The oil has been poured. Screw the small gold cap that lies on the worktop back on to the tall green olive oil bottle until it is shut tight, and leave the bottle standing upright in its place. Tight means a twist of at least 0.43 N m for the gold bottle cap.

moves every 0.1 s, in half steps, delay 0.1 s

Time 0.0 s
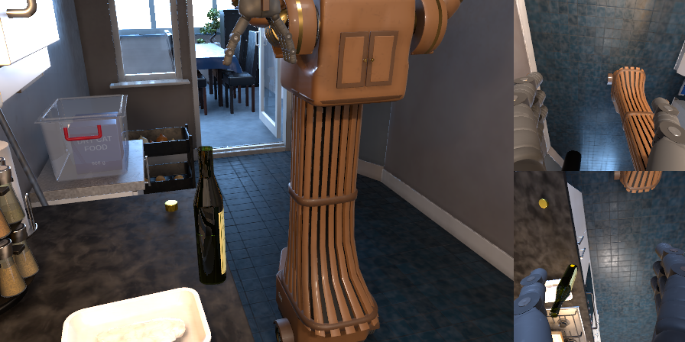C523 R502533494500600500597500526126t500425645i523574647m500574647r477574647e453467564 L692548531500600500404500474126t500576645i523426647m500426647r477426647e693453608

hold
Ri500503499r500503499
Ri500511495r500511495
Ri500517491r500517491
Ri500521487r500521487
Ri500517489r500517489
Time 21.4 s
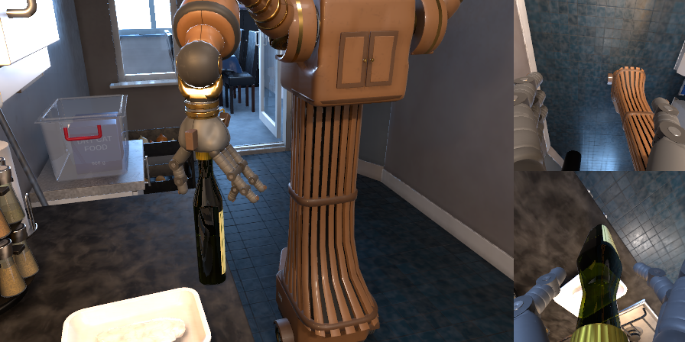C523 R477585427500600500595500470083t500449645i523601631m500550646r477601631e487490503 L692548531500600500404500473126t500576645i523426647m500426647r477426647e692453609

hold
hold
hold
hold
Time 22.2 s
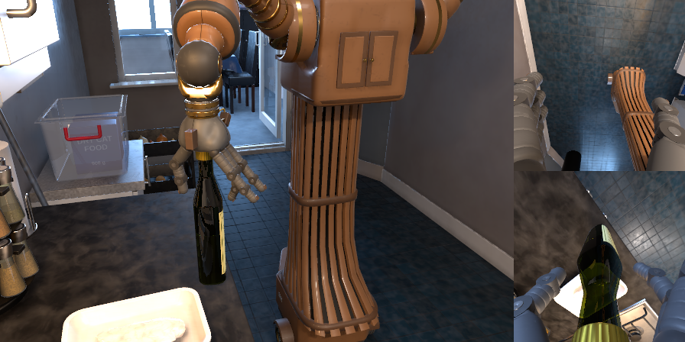C523 R477585427500600501595500469083t500449645i523601631m500550646r477601631e487490503 L692548531500600500404500473126t500576645i523426647m500426647r477426647e693453609

R499500502
R497500503 L498500499
R497504501
R498508499
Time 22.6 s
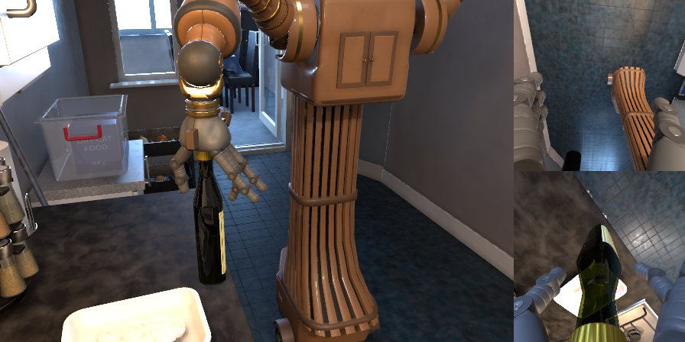C523 R477585427500600500595500469083t500449645i523601631m500550646r477601631e487489503 L692548531500600500404500473126t500576645i523426647m500426647r477426647e693453609

R500512500500502500500
R501516503500506500500
R499520502500510500500
R497526501502512501500
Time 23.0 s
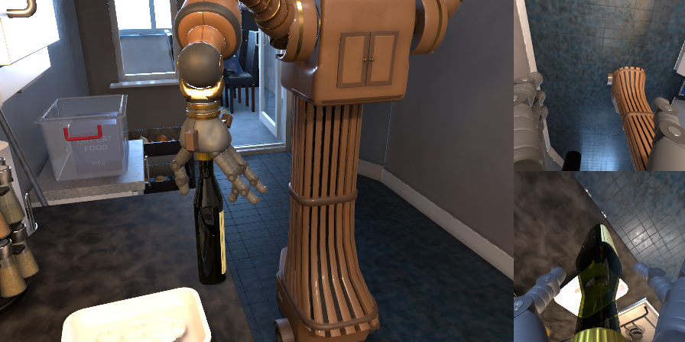C523 R478586427500600499594500466083t500449645i523601631m500550646r477601631e487490503 L693548531500600500404500473126t500576645i523426647m500426647r477426647e693452608

R497530501502516501500
R499536502502518501500
R499538502503514499500
hold
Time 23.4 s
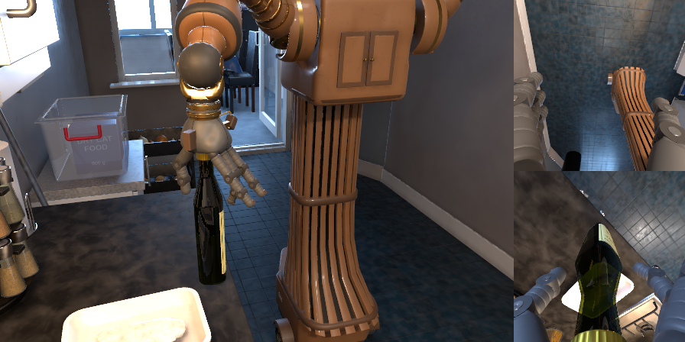C523 R478586427500600499590500456083t500449645i523601631m500550646r477601631e487491503 L693548532500600500404500473126t500576645i523426647m500426647r477426647e693452608

hold
hold
R497538503 L496498492
hold
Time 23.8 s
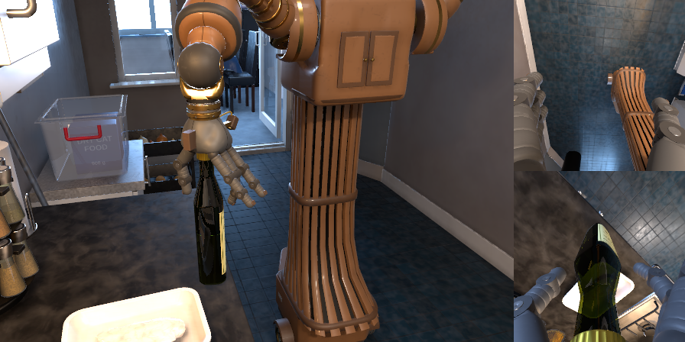C523 R478586426501600499589499455083t500449645i523601631m500550646r477601631e487491503 L693548532500600500404500473126t500576645i523426647m500426647r477426647e693453609

R497538501 L496498492
L496500488
R496538501504500501500
hold
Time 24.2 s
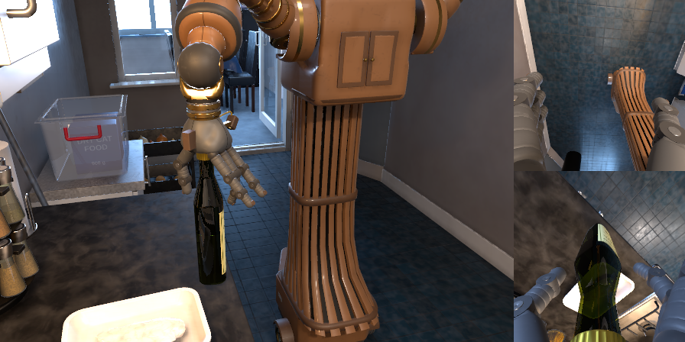C523 R478586426500600499589499455083t500449645i523601631m500550646r477601631e487491502 L693548532500600500404500474126t500576645i523426647m500426647r477426647e692452609

hold
R497544503
R497550503504502501500
R494556504504506499500
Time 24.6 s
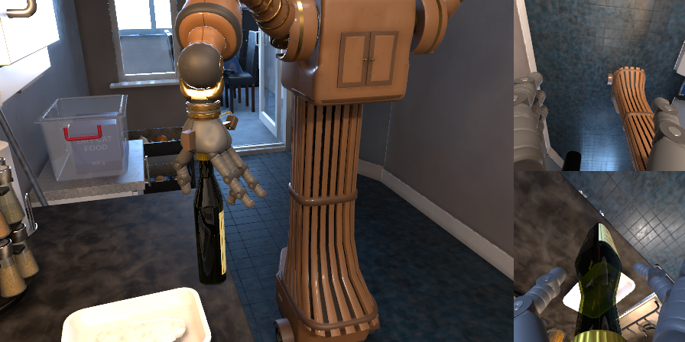C523 R478586426500600499589500455083t500449645i523601631m500550646r477601631e487491502 L693548532500600500404500474126t500576645i523426647m500426647r477426647e692452608

R494560504504508499500
R493560502504512501500
R493560502504516501500
R495560503504520499500
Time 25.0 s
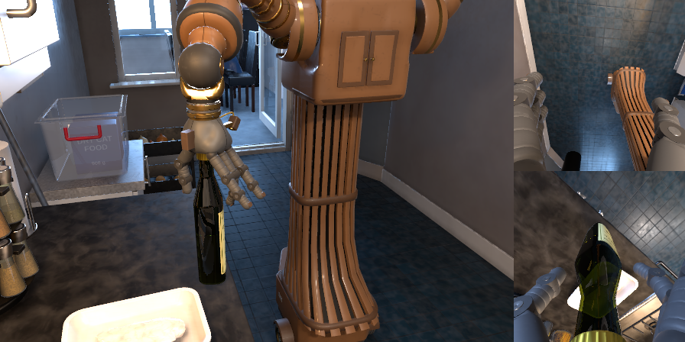C523 R478586427500600498586500450083t500449645i523601631m500550646r477601631e487492502 L693548533500600499404500473126t500576645i523426647m500426647r477426647e693453609

R495560503504524499500
R493560502504526499500
R493560502504524499500
hold
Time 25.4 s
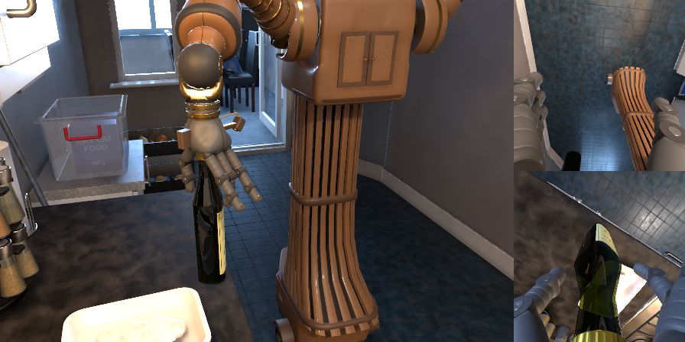C523 R478586427500600498576498435083t500449645i523601631m500550646r477601631e487492502 L693548533500600499404500473126t500576645i523426647m500426647r477426647e693453609

R496560501504506501500
hold
hold
hold
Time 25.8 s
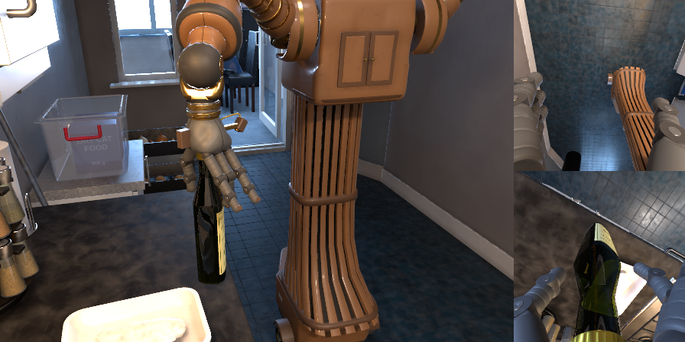C523 R478586427500600498574498432083t500449645i523601631m500550646r477601631e487491502 L693548533500600499404500473126t500576645i523426647m500426647r477426647e693453609

hold
R494562500
R492566499
R490572499506502500500
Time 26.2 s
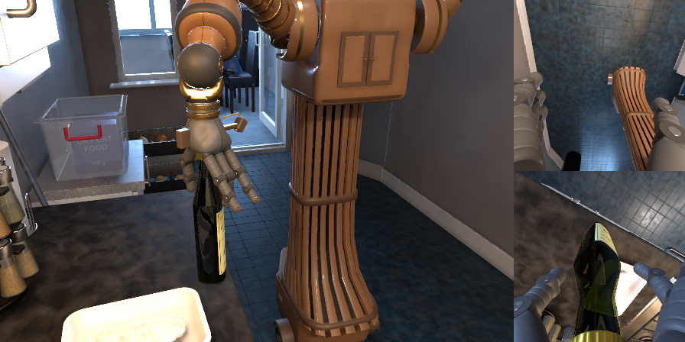C523 R477586427500600497573498432083t500449645i523601631m500550646r477601631e487491502 L693548533500600499404500473126t500576645i523426647m500426647r477426647e693453609

R490572499506506500500
R490572499506510500500
R490572499506514500500
R490572499506516500500
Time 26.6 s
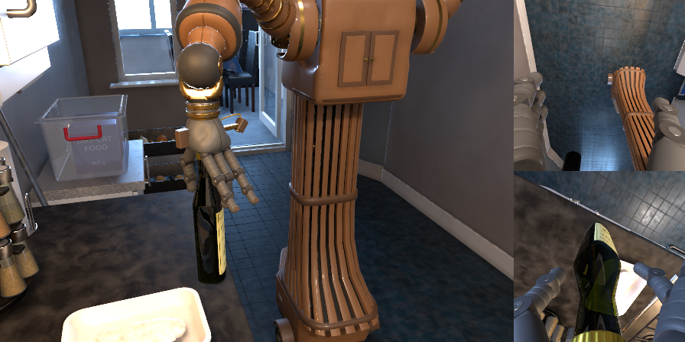C523 R477586427500600497571498430083t500449645i523601631m500550646r477601631e487492502 L694548533500600499404499473126t500576645i523426647m500426647r477426647e693453609

R492572499506520500500
R492572499506520500500
R490572499506514500500
hold
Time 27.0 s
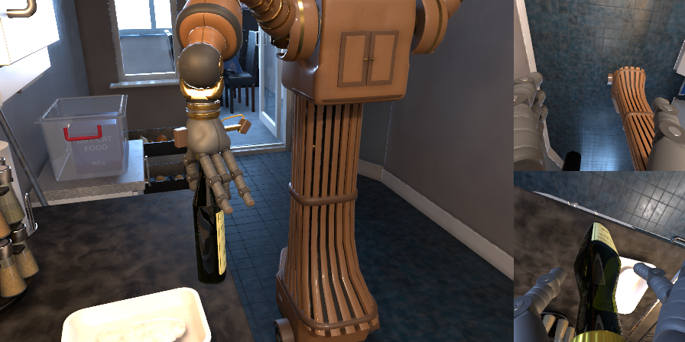C523 R477586427500600497562498422083t500449645i523601631m500550646r477601631e487492502 L693548533500600499404499473126t500576645i523426647m500426647r477426647e693453609

hold
R491572501507506498500
R489574501507510498500
R489574501506514500500
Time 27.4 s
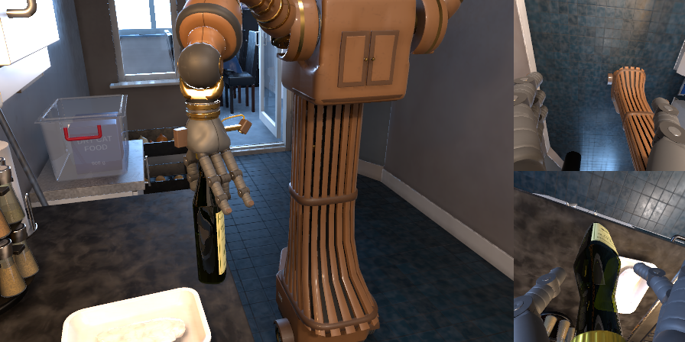C523 R477586427500600497561498421083t500449645i523601631m500550646r477601631e487492502 L694548533500600499404499473126t500576645i523426647m500426647r477426647e693453609

R489574501506518500500
R489574502507520498500
R491574501507518498500
R491574501506512500500
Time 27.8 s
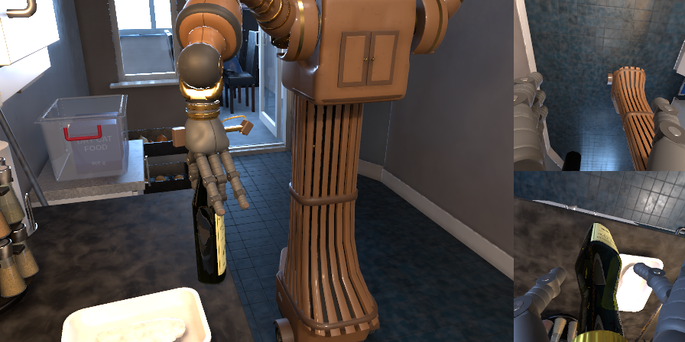C523 R477586427500600498552498415083t500449645i523601631m500550646r477601631e487492502 L693548533500600499404499473126t500576645i523426647m500426647r477426647e693453609

R489574501504508499500
hold
hold
R489574501507508498500 L489500482
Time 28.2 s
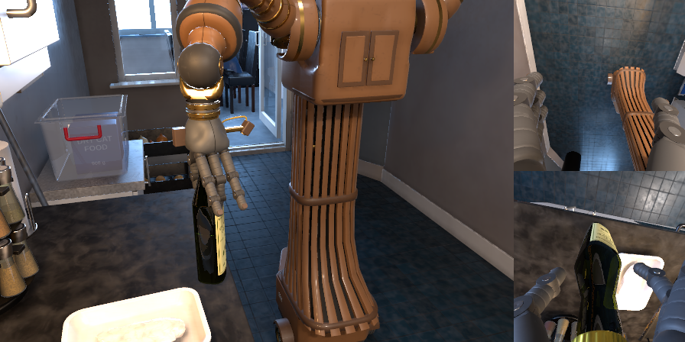C523 R477586427499600497550498414083t500449645i523601631m500550646r477601631e487492502 L694548533500600499404499473126t500576645i523426647m500426647r477426647e693453609

R489574502507512498500
R489574502506514500500
R489574501506518500500
R489574501507520498500
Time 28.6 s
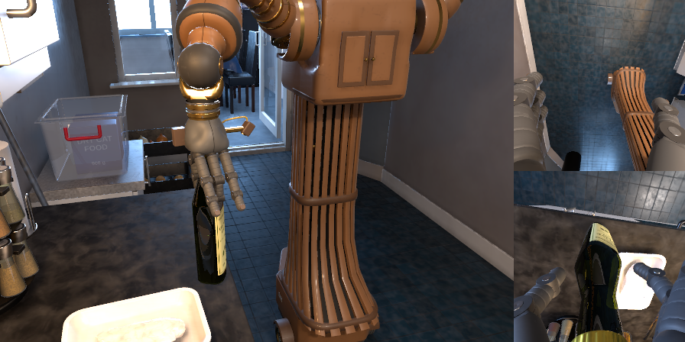C523 R477586427499600497546498411083t500449645i523601631m500550646r477601631e487492502 L694548533500600499404499473126t500576645i523426647m500426647r477426647e693453609

R489574501507518498500
hold
R489574501506508500500
hold
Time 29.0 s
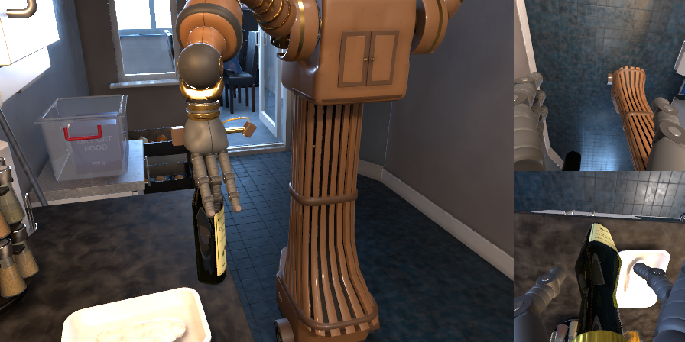C523 R477586426499600497539498408083t500449645i523601631m500550646r477601631e487492502 L693548533500600499404499474126t500576645i523426647m500426647r477426647e693453609

hold
R489576501507506498500
R489578501507508498500
R489578502507512498500
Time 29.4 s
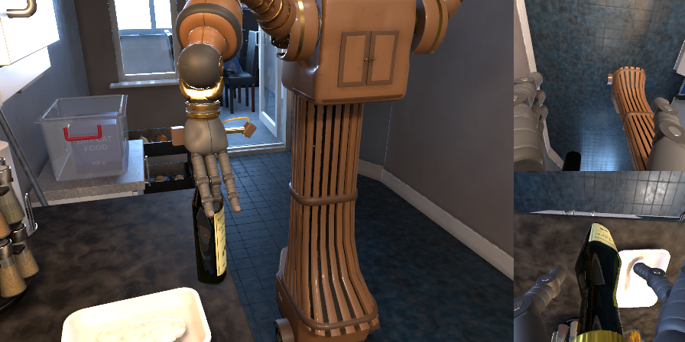C523 R477586426499600497538498408083t500449645i523601631m500550646r477601631e487492502 L693548533500600499404499474126t500576645i523426647m500426647r477426647e693453609

R489578502507516498500
R489578501507518498500
R489578501506518500500
R489578502506514500500 L489500482
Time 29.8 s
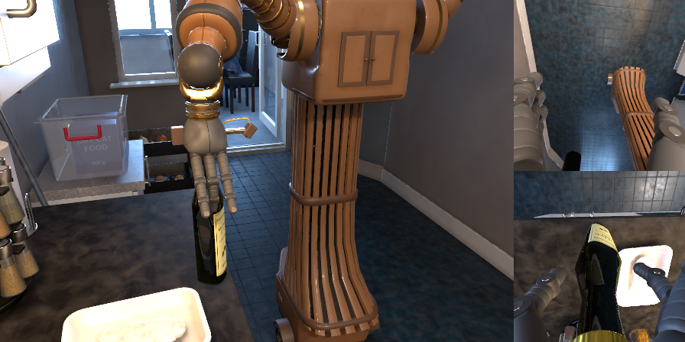C523 R477586426499600497531498405083t500449645i523601631m500550646r477601631e487492502 L694548533500600499404499473126t500576645i523426647m500426647r477426647e693453609

hold
hold
R489578502507506498500
hold
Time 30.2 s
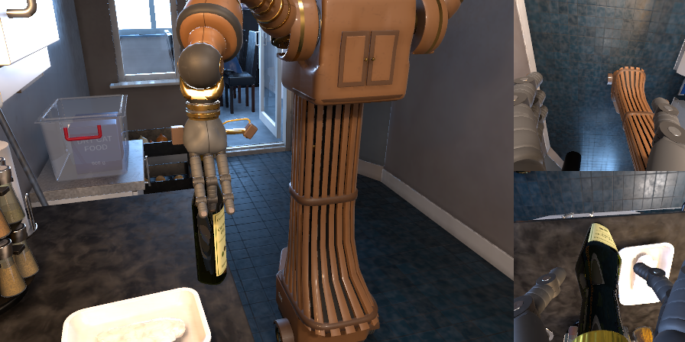C523 R477586426499600497528498404083t500449645i523601631m500550646r477601631e487492502 L693548533500600499404499473126t500576645i523426647m500426647r477426647e693453608

hold
R489564501t500496500m500504500
R489550501t500488500m500512500
R489534501t500487500m500513500
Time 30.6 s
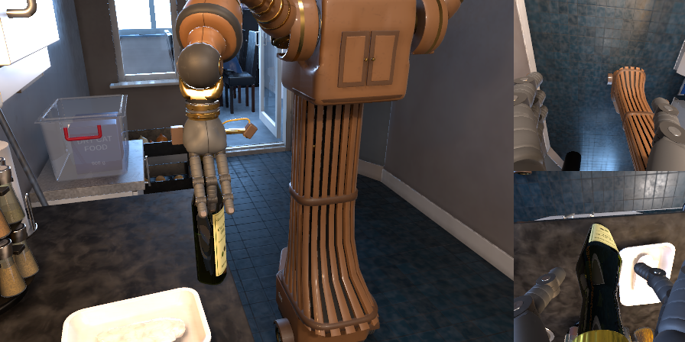C523 R477586426499600498528499404087t500447645i523601631m500552646r477601631e487492502 L693548533500600499404499473126t500576645i523426647m500426647r477426647e693453608

R489514501m500509500
R492484499
R496452501
R500424500
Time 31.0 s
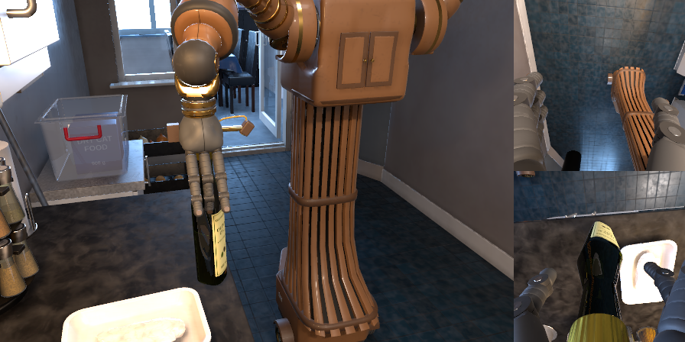C523 R475584426500600501526501403108t500437645i523601631m500562647r477601631e486490503 L692548531500600500404500474126t500576645i523426647m500426647r477426647e692453609

R501414503
R502414501
R500416500 L501502503
R499420504
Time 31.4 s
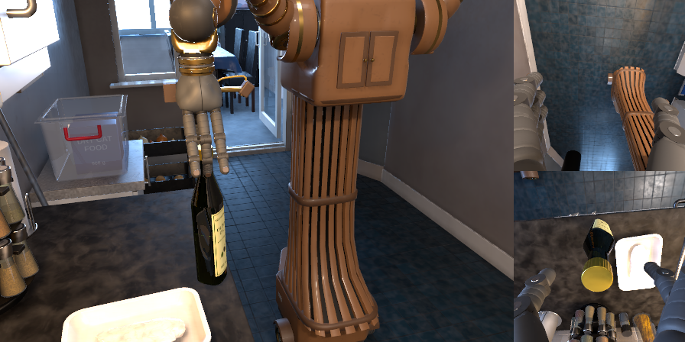C523 R476565426500600500526500403109t500435645i523601631m500563647r477601631e486483507 L693548532500600500404500473126t500576645i523426647m500426647r477426647e692453609

R494426511
R494442532
R495460551
R498478556
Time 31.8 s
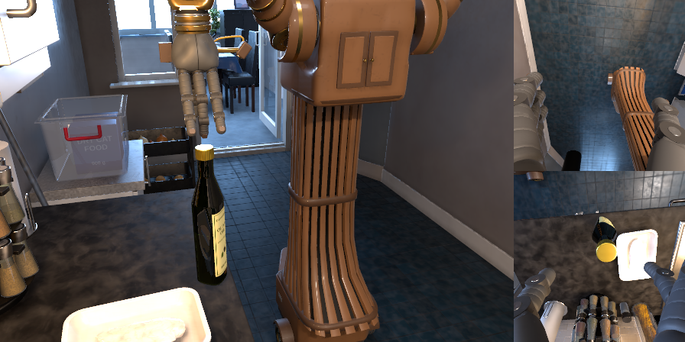C523 R475550430500600500526500403110t500435645i523601631m500563647r477601631e484475513 L692548530500600500404500474126t500576645i523426647m500426647r477426647e692452608

R496492549
R499498534 L499500504
R501502517
R500504506
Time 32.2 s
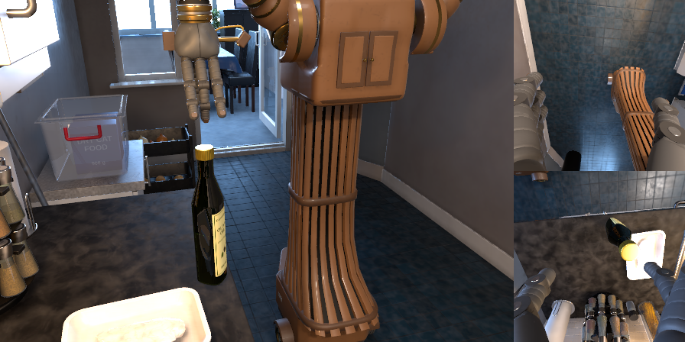C523 R475548440500600500526500403110t500435645i523601631m500563647r477601631e476470523 L692547531500600500404500474126t500576645i523426647m500426647r477426647e692452609

hold
hold
hold
L499500502
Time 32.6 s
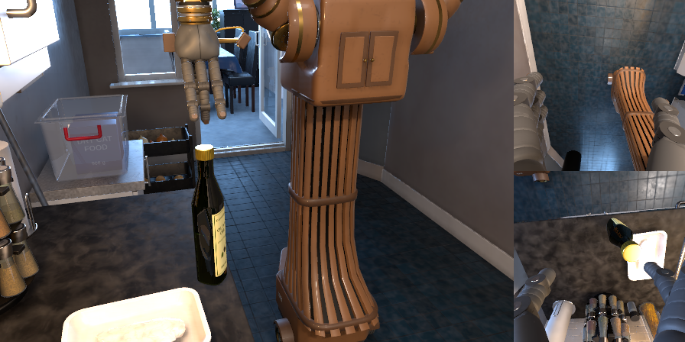C523 R475548440500600501526501403110t500435645i523601631m500563647r477601631e475470524 L692548531500600500404500474126t500576645i523426647m500426647r477426647e692453609

hold
R499502502
R497502503
hold
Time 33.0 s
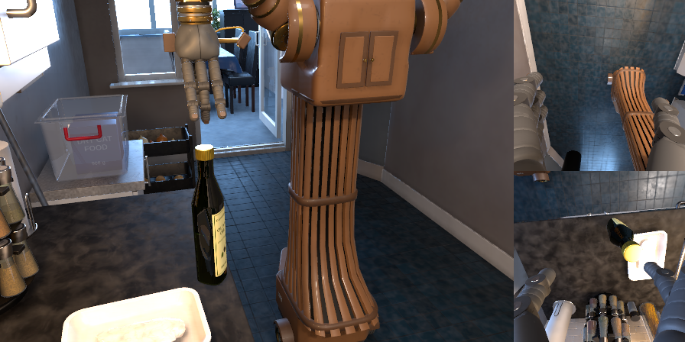C523 R474548441500600501526501403110t500435645i523601631m500563647r477601631e475470524 L692548531500600500404500473126t500576645i523426647m500426647r477426647e692452609

hold
hold
hold
hold
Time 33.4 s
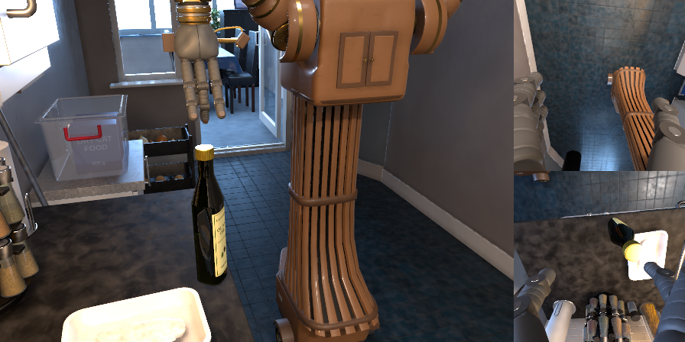C523 R474548441500600501526501403110t500435645i523601631m500563647r477601631e474470524 L692548531500600500404500473126t500576645i523426647m500426647r477426647e692452608

hold
hold
hold
hold
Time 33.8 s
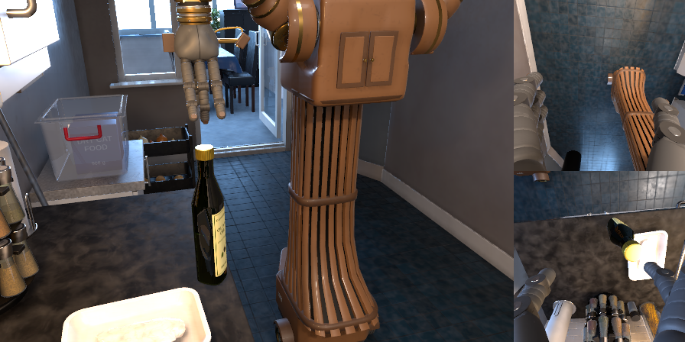C523 R474548441500600501526501403110t500435645i523601631m500563647r477601631e474470524 L692548531500600500404500473126t500576645i523426647m500426647r477426647e692452608

hold
hold
hold
hold
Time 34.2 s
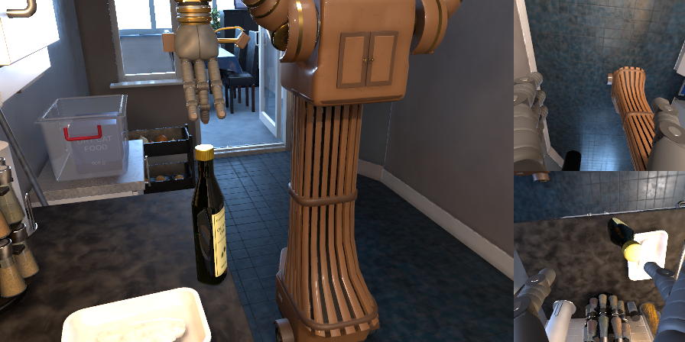C523 R474548441500600501526501403110t500435645i523601631m500563647r477601631e474470524 L692548531500600500404500473126t500576645i523426647m500426647r477426647e692452608

hold
hold
hold
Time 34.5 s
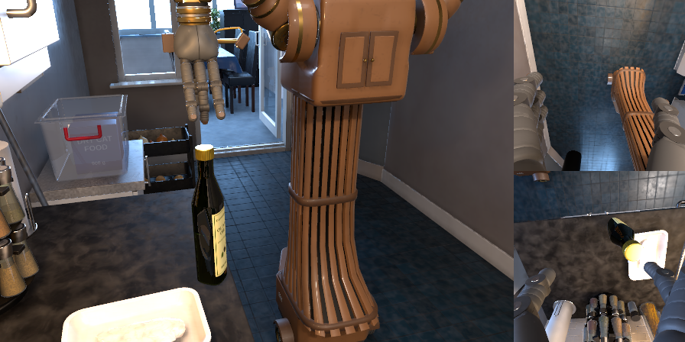C523 R474548441500600501526501403110t500435645i523601631m500563647r477601631e474470524 L692548531500600500404500474126t500576645i523426647m500426647r477426647e692452608

R500498500
hold
R503500499
done
